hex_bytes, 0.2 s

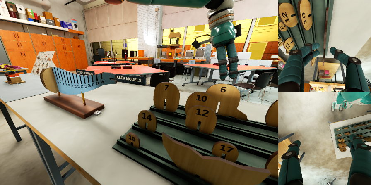R 368 -268 -172, 0 100 0, -75 0 66, 126, tips 0 -75 146, 12 74 147, -12 74 147. L 282 57 337, 24 95 -18, 50 4 86, 27, tips 0 23 145, 12 -21 147, -12 -21 146. Base. Head 41 20. Camera 1065, 0 34 94, 100 0 0

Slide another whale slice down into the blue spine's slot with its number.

80080080080080080000080080080080080080080080080082E8078957EB804825D908007C78018008407FB800835801800800800800800
